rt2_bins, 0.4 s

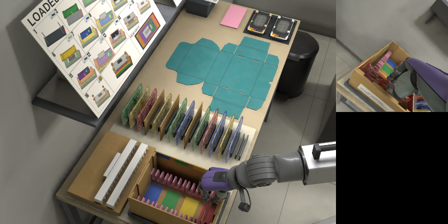R 561 449 127, 1 0 -100, 93 36 1, 4, tips 15 39 122, 24 59 122, 7 58 123, -8 29 64, -17 31 57. Base. Camera 292 946 1205, 42 -48 -77, -76 -65 0

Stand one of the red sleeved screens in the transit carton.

0 128 128 128 128 128 128 234 128 124 128 128 130 129 128 132 129 128 128 128 128 128 128 128 128 128
